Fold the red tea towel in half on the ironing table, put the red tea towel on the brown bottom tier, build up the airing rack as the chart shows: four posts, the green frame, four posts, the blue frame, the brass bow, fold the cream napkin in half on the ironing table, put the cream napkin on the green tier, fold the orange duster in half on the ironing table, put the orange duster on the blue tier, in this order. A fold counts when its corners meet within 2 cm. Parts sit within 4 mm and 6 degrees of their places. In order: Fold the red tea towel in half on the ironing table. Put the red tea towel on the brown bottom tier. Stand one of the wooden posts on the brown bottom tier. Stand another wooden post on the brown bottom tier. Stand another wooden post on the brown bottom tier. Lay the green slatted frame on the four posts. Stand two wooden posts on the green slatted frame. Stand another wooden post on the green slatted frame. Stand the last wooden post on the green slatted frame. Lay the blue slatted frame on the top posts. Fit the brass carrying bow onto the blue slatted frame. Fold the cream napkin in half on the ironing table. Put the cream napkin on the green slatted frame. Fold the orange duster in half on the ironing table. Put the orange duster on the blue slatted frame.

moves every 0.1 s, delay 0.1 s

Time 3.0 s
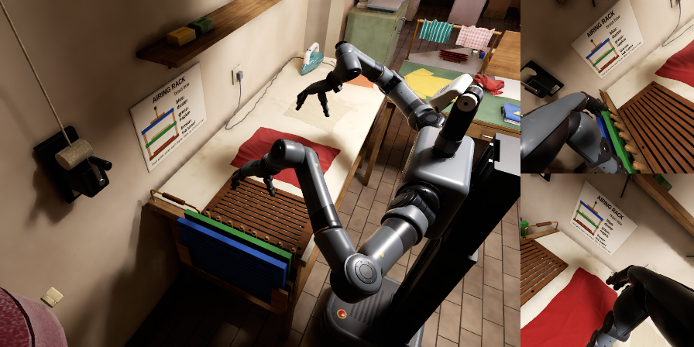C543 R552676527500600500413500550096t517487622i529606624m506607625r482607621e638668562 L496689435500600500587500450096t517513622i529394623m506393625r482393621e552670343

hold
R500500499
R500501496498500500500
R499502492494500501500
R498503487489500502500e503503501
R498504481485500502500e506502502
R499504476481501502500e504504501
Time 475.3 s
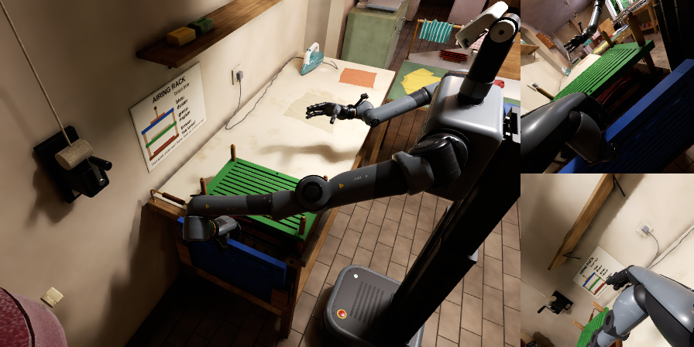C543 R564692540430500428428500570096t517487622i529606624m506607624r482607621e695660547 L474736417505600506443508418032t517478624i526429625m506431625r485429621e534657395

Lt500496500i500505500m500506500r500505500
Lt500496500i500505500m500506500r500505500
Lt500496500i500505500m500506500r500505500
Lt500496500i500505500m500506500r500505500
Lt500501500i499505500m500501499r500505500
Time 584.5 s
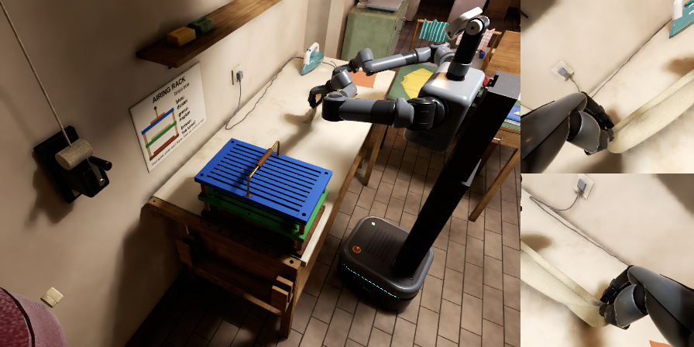C543 R611729672493600504418492557000t518541622i524556624m506551626r487547621e723671646 L576729622493600505582508443000t518455620i524443625m506446624r487450621e571669519

R510509494501500502500 L509509493501500502500
R510509494502500502500 L509509494501500501500
R509509494502500502500 L509508494501500501500
R509509494501500502500 L510509493501500502500
R510509494501500502500 L510510493501500502500
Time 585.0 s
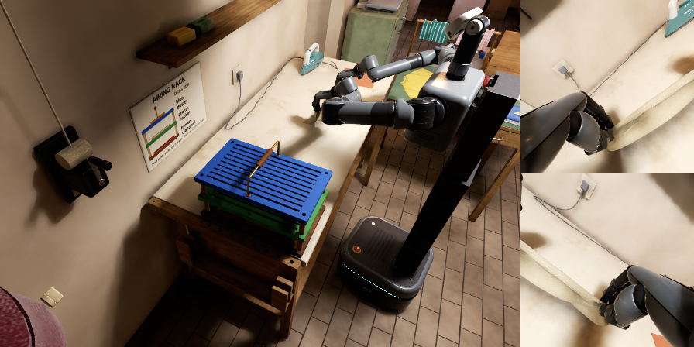C543 R617734668489599507419487557000t518541622i524556624m506551626r487547621e730672643 L582734618490599507581512443000t518455620i524443625m506446624r487450621e571674517

R510509494501500502500 L510509493502500502500
R510509494501500502500 L509508493502500502500e500503498
R510509494502500502500 L509509493501500502500
R509509494502500502500 L509509494501500503500
R509509494501500502500 L509510493501500503500
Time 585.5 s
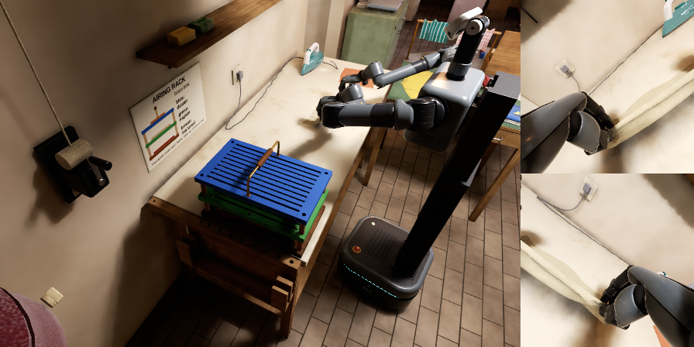C543 R622739664486598510419482556000t518541622i524556624m506551626r487547621e736673641 L587739614485598510581518444000t518455620i524443625m506447624r487450621e572677516

R510509494501500503500 L509509494502500502500
R510509494502500503500 L509509493502500502500
R510509494502500502500 L509509493501500502500
R509509494501500502500 L509509493501500502500
R509509494501500502500 L509510493501500503500
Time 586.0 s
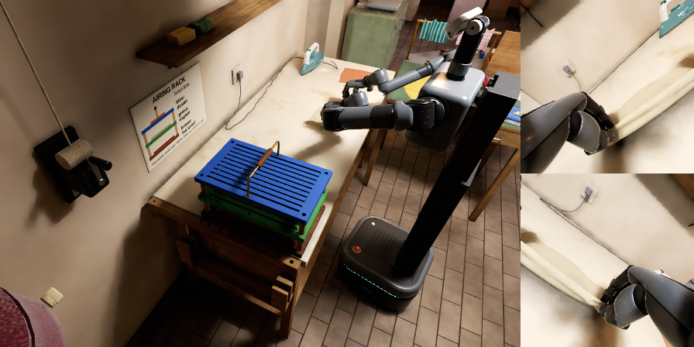C543 R626743661482597513420478556000t518541622i524556624m506551626r487547621e740675638 L591743611482598513580522444000t518455620i524443625m506447624r487450621e572680516

R510509494502500502500 L510509493502500503500e503506502
R510509494502500503500 L510508493502500502500e502504502
R510509493501500503500 L509509493501500502500
R510509494501500502500 L509509493501500502500
R510508494502500502500 L510508493502500502500
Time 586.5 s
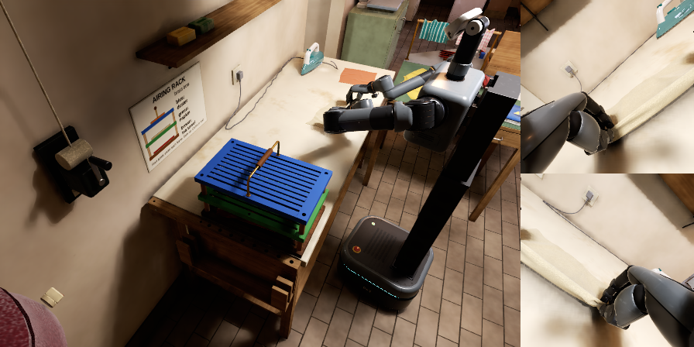C543 R632749657477596516421472555000t518541622i524556624m506551626r487547621e747679634 L597749607477596516579528445000t518455620i524443625m506447624r487450621e574684516

R510507494502500502500 L510507493502500502500
R510505494 L510505493501500502500
R509503494500500501500e508498495 L508503494
R506502496e506497497 L506502495
R504501498e502498499 L504501497
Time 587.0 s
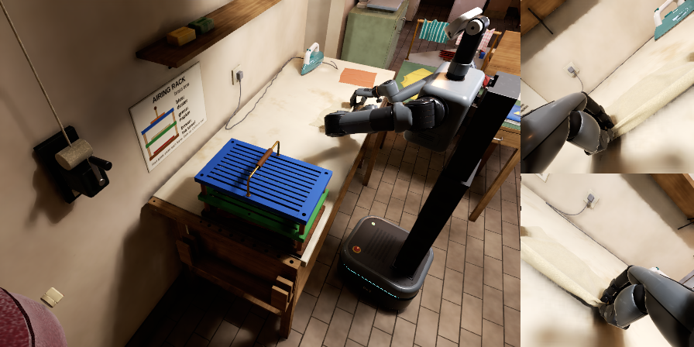C543 R636751654475595518422469554000t518541622i524556624m506551626r487547621e751680630 L602751604475595518578531446000t518455620i524443625m506447624r487450621e575687516

Re501498500
hold
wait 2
Rt502521490i499488495m500490494r500501500 L500500499t502483492i499517493r500499500
Rt501509496i500497498m500500498r499508501 Lt501496498i500507497m500497500r499492501
Rt499489501i501511501m500513500r498517501 Lt499515503i501491500m500485501r499485500
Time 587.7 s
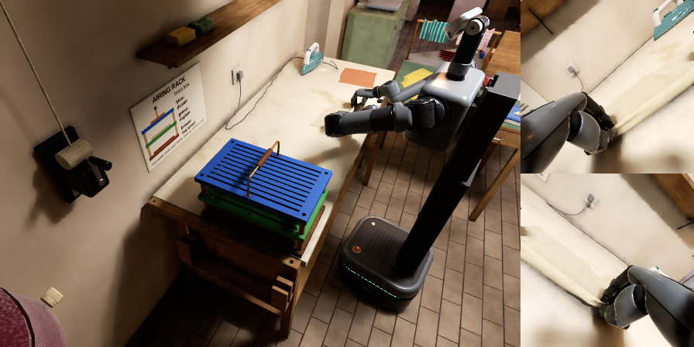C543 R637751654475595517422469554000t518541622i524556624m506551625r487549621e751680630 L602751604475595518578531445000t518455620i524443625m506446624r487448621e576688516

R500499500t499477502i502517501m500522500r498525500 L500499500t499526503i501486500m500480501r498474501
Rt499474502i502519501m500521499r498518500 Lt499528503i502482500m500483501r498482499
R500498499t499484501i501511500m500514499r499509499 L500498500t499517501i501488500m500490500
R500498500r500505499 L500498500t500506500
R500498500 L500497500i500499500m500499500
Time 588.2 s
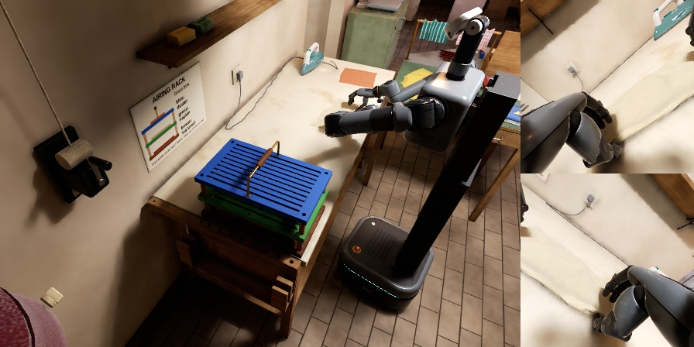C543 R637751654475595518422469554040t517518623i526575624m506574624r485572621e751679630 L602751603475595518578531446040t517482624i526425625m506425625r485425621e575687516

R500497500t500501500 L500496500
R500495500499501499500t500501500 L500495500499500499500
R499493500498500497500 L500494500498500497500
R499491499497500496500 L499491500497500496500
R499488500496500495500 L499488500496500495500e495490498
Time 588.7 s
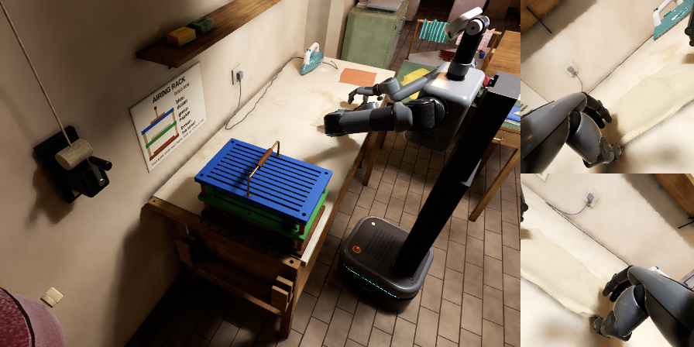C543 R637748654477596516421472555040t517519623i526575624m506575624r485575621e751676632 L602748603477596516579527445041t517482623i526425625m506425625r485425621e575686516

R499484500496500493500 L499485501495500493500e495488499
R499481501495500491500 L498482501495499492500e495488498
R499480501494500491500 L498480501494499491500
R498480500494500491500 L499480501494500491500
R499482500495500492500 L499481501495500492500
